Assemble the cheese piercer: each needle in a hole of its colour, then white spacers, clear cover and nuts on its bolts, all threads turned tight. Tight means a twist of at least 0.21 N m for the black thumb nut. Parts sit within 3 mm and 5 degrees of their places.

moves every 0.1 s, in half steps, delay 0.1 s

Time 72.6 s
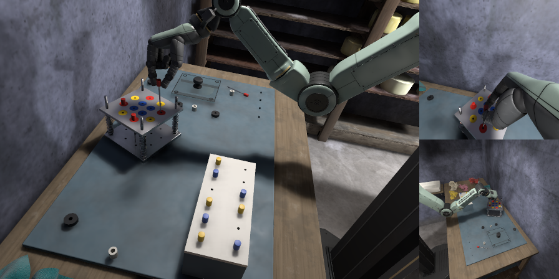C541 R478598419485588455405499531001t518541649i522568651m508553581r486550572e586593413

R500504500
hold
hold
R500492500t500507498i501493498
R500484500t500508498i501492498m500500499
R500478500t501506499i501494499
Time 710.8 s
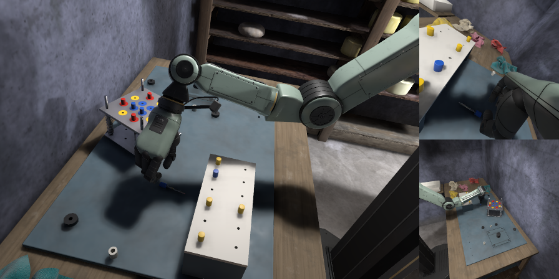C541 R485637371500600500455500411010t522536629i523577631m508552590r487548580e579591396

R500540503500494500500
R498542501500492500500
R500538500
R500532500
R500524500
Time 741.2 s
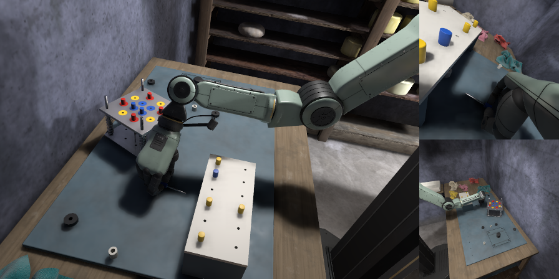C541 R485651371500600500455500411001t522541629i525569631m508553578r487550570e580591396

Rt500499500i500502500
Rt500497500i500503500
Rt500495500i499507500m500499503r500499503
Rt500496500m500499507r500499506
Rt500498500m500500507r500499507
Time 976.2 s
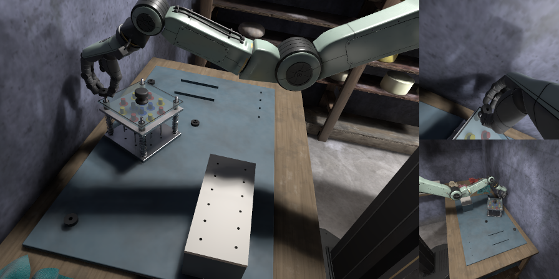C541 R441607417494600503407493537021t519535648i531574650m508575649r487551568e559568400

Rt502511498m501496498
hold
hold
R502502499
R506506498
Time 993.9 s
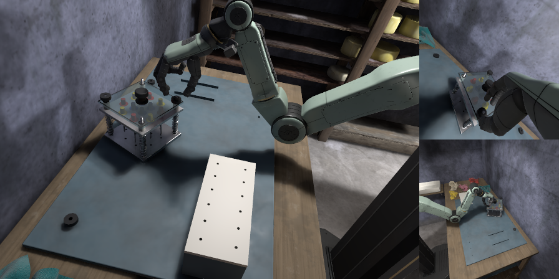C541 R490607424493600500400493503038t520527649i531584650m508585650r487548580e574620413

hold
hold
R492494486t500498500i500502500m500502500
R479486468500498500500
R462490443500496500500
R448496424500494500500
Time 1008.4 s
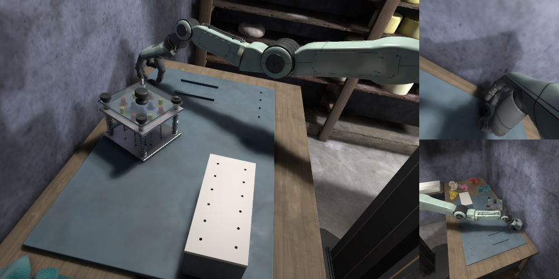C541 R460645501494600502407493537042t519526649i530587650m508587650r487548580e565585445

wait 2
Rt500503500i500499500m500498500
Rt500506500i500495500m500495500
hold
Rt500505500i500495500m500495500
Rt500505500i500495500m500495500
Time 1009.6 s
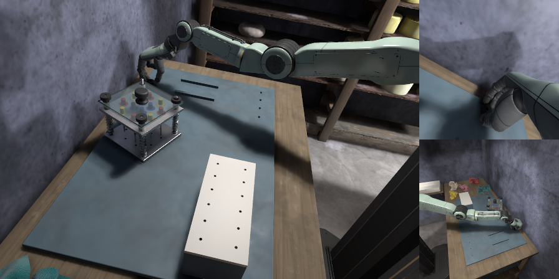C541 R461645501494600502407493537022t519534649i531577650m508576650r487548580e565586445

Rt501509497i500497498m500498498r500500498
Rt501510498i500496499r500500496
R500496500m500497499
R499482498r500500496
R499464498i499496499r500500497
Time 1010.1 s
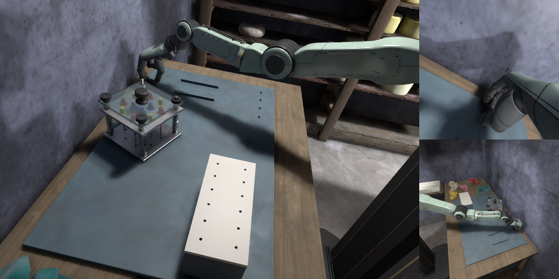C541 R461645501494600502407493537021t520536648i531577650m508576650r487548576e565586445

R500446490500496500500m500496498r500500497
R500434477500490500500i499495499r500501497
R501428454500484500500t500508498m500495498r500501497
R499426436499480498500t500510498i499495499r500501497
R500432420499480498500r500501497
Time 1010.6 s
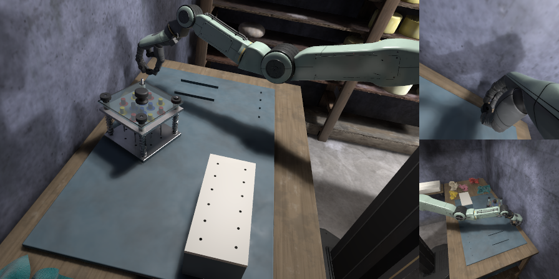C541 R461630496493600502405492531021t520536649i531576650m508575649r487549571e566589443

R499434413499480498500
R500442407499478498500t501510497r500501498
R499444403499478498500
R501450402499478498500
R500456400499476498500
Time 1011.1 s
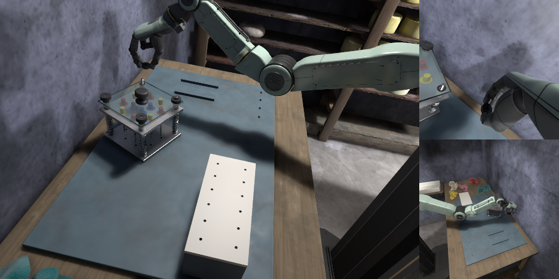C541 R461613472493600501401493512020t519536649i531576650m508575650r487551567e564594435

R499464403499474498500
R500472407499476498500
R500488430497480500500
R500502457497484500500
R500506480497490500500
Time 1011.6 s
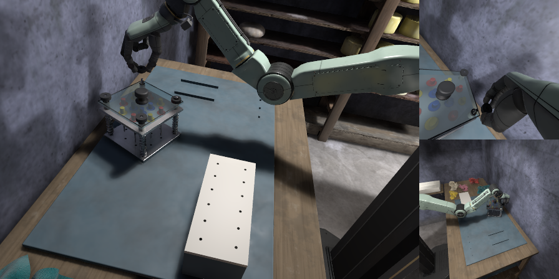C541 R462605447493600500401493490020t519536648i531576650m508575650r487551567e561597427

hold
hold
R499500498
hold
R500500500
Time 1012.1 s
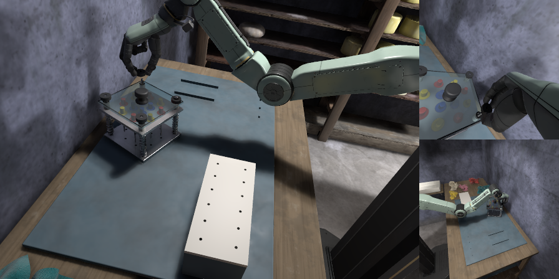C541 R462605445493600499401493486020t519536648i531576650m508575650r487551567e561597427

R503502500
R507504500
R510506500
R506504501
R500504500
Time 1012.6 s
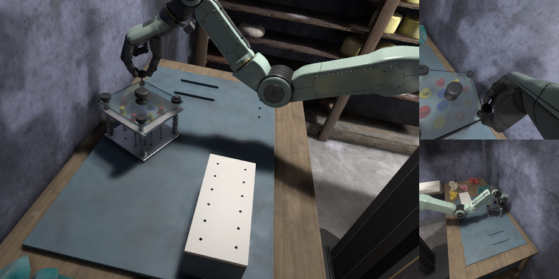C541 R463606445493600499401493486020t519536648i531576650m508575650r487551567e562598427

R500504500
R500506500t502510498i499494498r500501500
R500506500
R500506500
R500508500
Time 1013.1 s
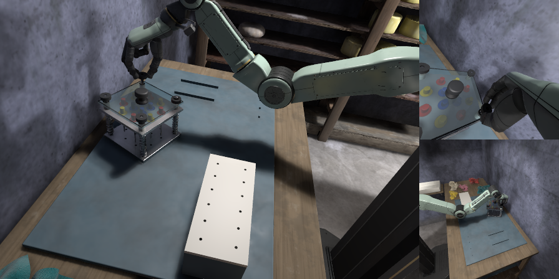C541 R463608445493600499401493486020t520536649i531576650m508575649r487552567e562599426

hold
hold
hold
R500508500
R500514500
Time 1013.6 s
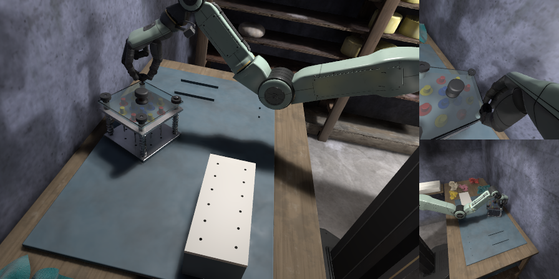C541 R463609445493600499401493486020t520536649i531576650m508575649r487552567e563600426

R502512499
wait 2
Rt500507498i499495499m500496499
Rt500502500i500498500m500499500
Rt500499500i500500499m500500499
Ri500500499m500500499
R500500500t500499500i500501500m500501500
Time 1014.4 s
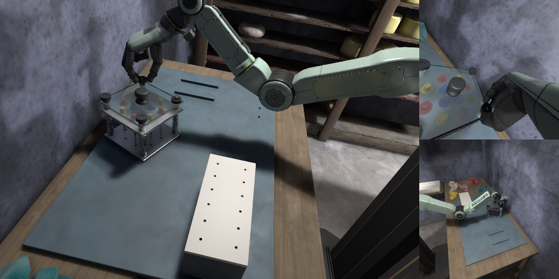C541 R463611445493600499401493486023t520536649i531578650m508577650r487552567e563601426

Rt500499500m500501500
Rt500497500i500503500m500503500
Rt500493500i499507500m500507500r500499503
Rt500493500m500508500r500499506
Ri500503500m500505500r500499506
Rm500501500r500499507
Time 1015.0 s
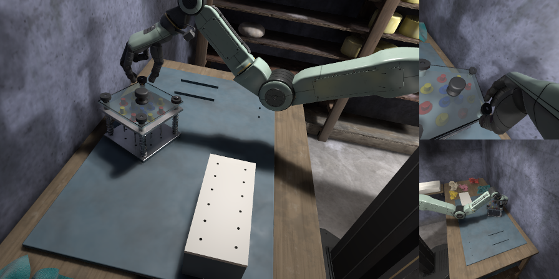C541 R463611445493600499401493486036t520529649i531585650m508584650r487551570e563601426

Rr500499506
Rr500498505
hold
hold
hold
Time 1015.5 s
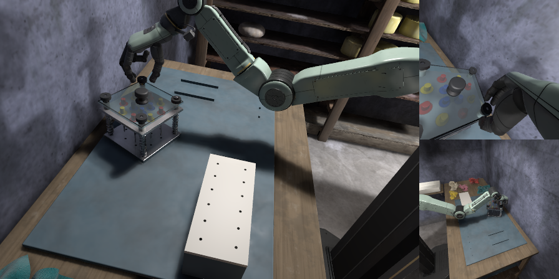C541 R463611445493600499401493486038t520527649i531585650m508585650r487548579e563601426

R500498500
R500490500
R500484500
R500482500
R502484499
R502490499
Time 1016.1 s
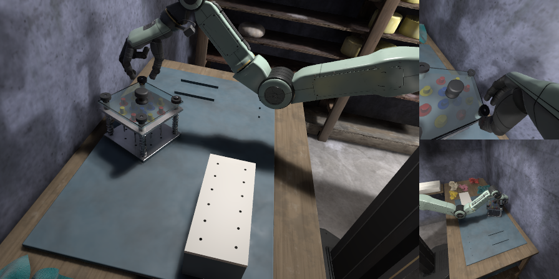C541 R463608445493600499401493486038t520527649i531585650m508585650r487548579e562599426

hold
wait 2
Rt500496501i499506502m500495498
Rt499484502i496519503m499480485
Rt499471501i493527501m499470463
Rt500468498i494527498m500475453
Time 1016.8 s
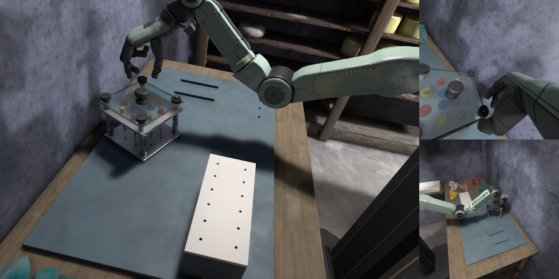C541 R463607445493600499401493486048t519517651i528599653m507569639r487548579e562599426

Rt501476497i493521496m501492464
Rm501498483
Rm500499493
Rm500499494
hold
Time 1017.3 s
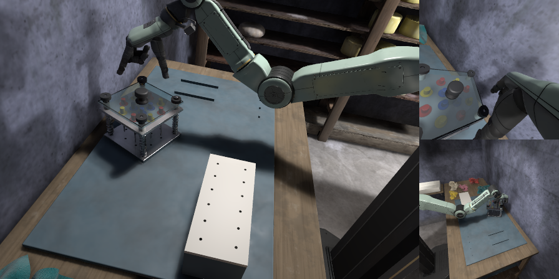C541 R463607445493600499401493486081t520487648i520623649m508552593r487548579e562599426

R500492500e499492498
R500476500e499476498
R500462500e500462500
R500452500e497454500
R500450500e497454500
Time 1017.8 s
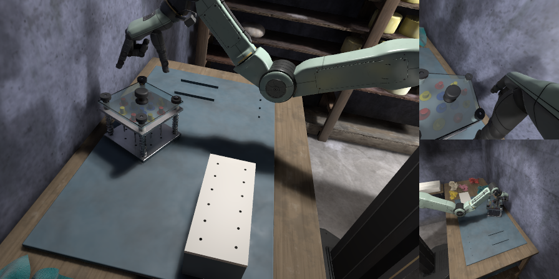C541 R463601445493600499401493486081t520487647i520623649m508552589r487548579e562594426

R500456500e500458500
R500470500e503464498
R500486500
hold
hold
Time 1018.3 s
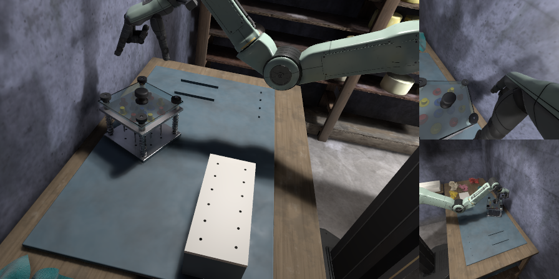C541 R463592445493600499401493486081t520487647i520623649m508552589r487548579e562584426

hold
hold
hold
hold
R506500495513494508500t499507501i499497501
R513502488524488515500t499511501i499493501
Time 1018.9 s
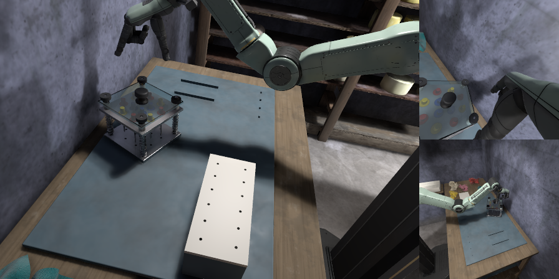C541 R463592445493600499401493486081t520487647i520623649m508552589r487548579e562584426

R518506481526488518500t500513501i500491501
R523506480527486520500t500511500i500491499
R524508479528486521500t500510500i500497498
R526508481530486520500t500510500
R526510478529486518500t500511500i500497499
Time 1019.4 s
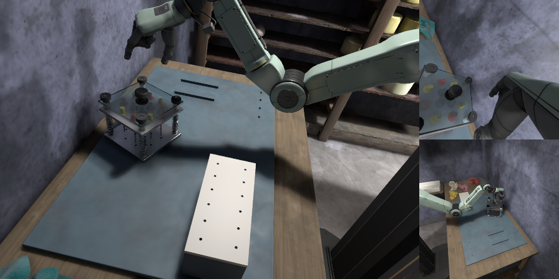C541 R467593441474594521406481471056t519505649i520608651m508552589r487548579e571599419

R526512478527486520500t500511500i500493500
R529512478527486520500t500510500i500491500
R529512478529486518500t500510500i500490500
R529512478530486520500t500508500i500490500
R528514477528486521500t500501500i500489500
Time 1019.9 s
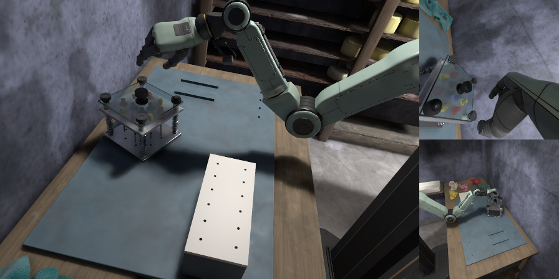C541 R474595436453578541416474452035t519521649i520599650m508552589r487548579e585614411

R528516477527486520500t500502500i500494500
R527516480529486518500t500502500i500495500
R528516481529486518500t500500499i500498500
R528516481528486521500t500504499i500494499m500500498r500500498
R527518482528486521500t500501500i500498500m500501500r500500501
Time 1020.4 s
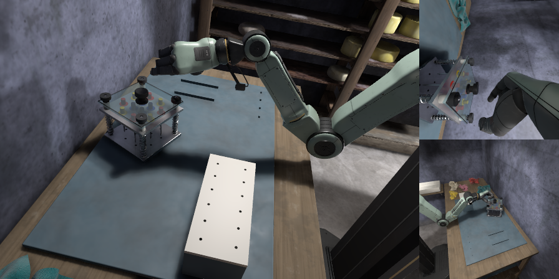C541 R481598431433554551429475434026t519525649i520588650m508552589r487548580e603626404

R525520484527486520500t500501500i500498500m500500501r500500501
R522520483527486520500t500505499i500495499m500500499r500501499
R521518484527486520500t500499500i499500500m500500501r500501500
R519518488525488516500t500503500i500497500m500501500r500500499
R516518491522488516500t500497501i500502501m500500502r500499501
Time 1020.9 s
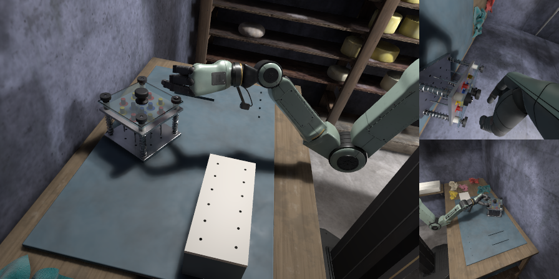C541 R488602426418525552443481420020t520529648i520584649m508552588r487549579e621633399

R514518492521490514500t500498501i500501500m500500501
R511518494520492513500r500500501
R508516497517492512500
R506516498513492510500
R502510499508496507500
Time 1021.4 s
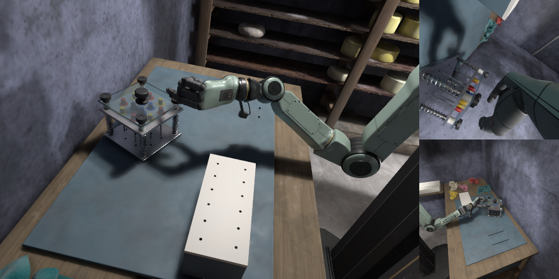C541 R491606424412504547453490412023t519526649i520586650m508552590r487548580e630634397

hold
hold
hold
R500512500
R500524500500500497500
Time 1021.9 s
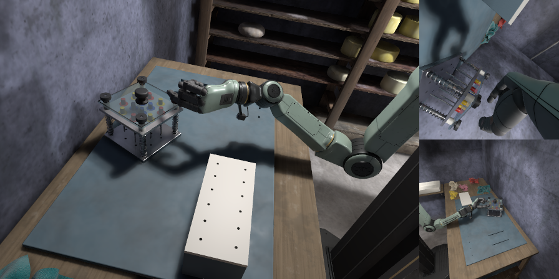C541 R491607424411499545455492411023t519526649i520586650m508552590r487548580e631635396

R500528500
R500526497
R500522497
R500514500
R500506500
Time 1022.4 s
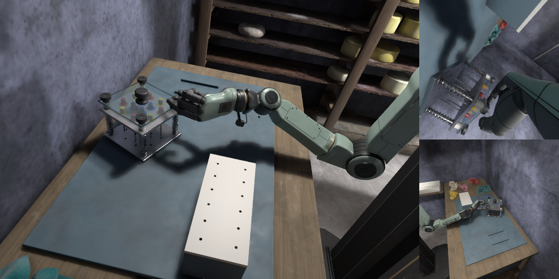C541 R491614423411500545455492411023t519526649i520586650m508552590r487548580e633635396

hold
R500500500
hold
Rt500503500i499499500
Rt500506500i500496500
Rt500506500
Rt500505500i500496500
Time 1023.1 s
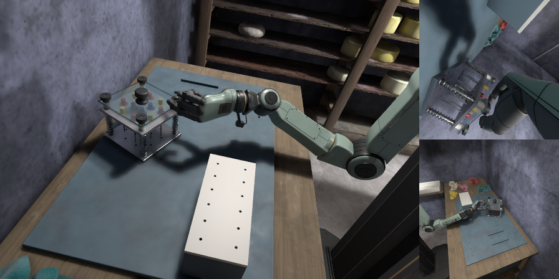C541 R491614423411501545455492411018t519530649i520584650m508552590r487548580e633635395

Rt500505500i500496500
Rt500505500i500496500
Rt500500499i501495500
Ri500498500
Rt500505499i500497499m500500499r500500499
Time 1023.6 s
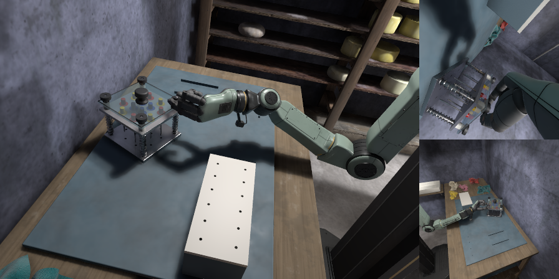C541 R491614423411500545455492411013t519534649i521579650m508552590r487548580e633635395

Rt501511498i501494498m500500497r500500497
Rt501513498i501491498m500500496r500500496
Rm500500496r500500496
Ri501491498m500500496r500500497
Rm500500496r500500497
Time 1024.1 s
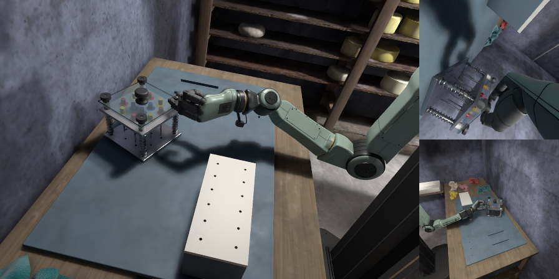C541 R491614424411500546455492411010t520536649i520578650m508552585r487548575e633635396

Rm500500496r500500497
R500498500m500500496r500501497
R500490500m500500496r500501497
R499478498
R499472498t501510497m500501497r500501497
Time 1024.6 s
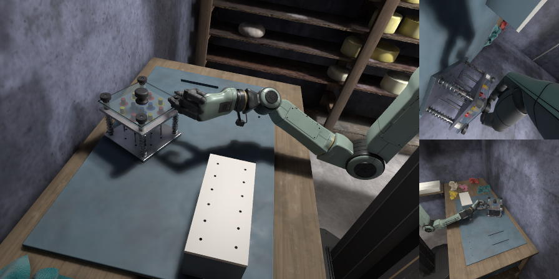C541 R491613424411501546455493411010t520536649i520578650m508552578r487549571e633635396

R500474500498500501500
R502478499490500500500
R500480500482500499500t501506498i501494498m500501499r499502499
R498484501472500499500t500504499i500496499m500500501r500501500
R498486501464500499500m500500503r500500502
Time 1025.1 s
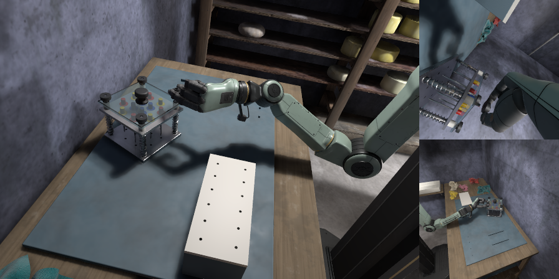C541 R491607423411506545455484412011t520536648i520579650m508554576r486551568e631635396

R501486502462500499500m500499504r500499503
R501488502463500498500
R500490500464500499500
R498492501462500499500
R500494503462500499500
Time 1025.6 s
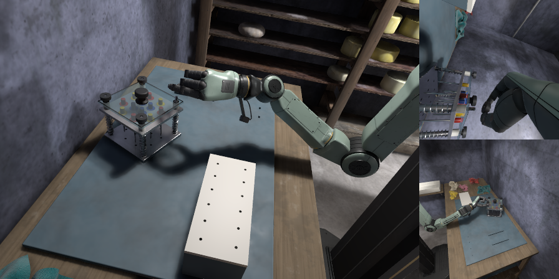C541 R491604423411523540454454424011t519536648i520579650m508553580r486551571e629634397

R500494503463500498500i501495499m500500501r500499501
R501494502463500498500
R501494502464500499500
R500494503464500499500
R500494503462500499500
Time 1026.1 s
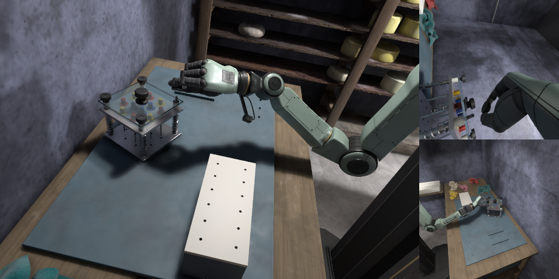C541 R491603424412537528453431445011t519536648i521579650m508553580r486550571e628634398

R500496503462500499500
R500496503463500498500
R501496504463500498500t501505499m500500499r500501499
R501496504463502498500
R500498503463502498500i500494499
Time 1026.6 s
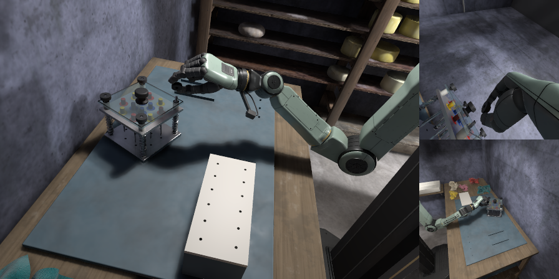C541 R491603424413547512451417473011t519536648i521579650m508553580r486550571e628634398

R500498503463500500500
R499500506463500500500
R501500504463500498500
R500500503463500498500
R500500503463500498500
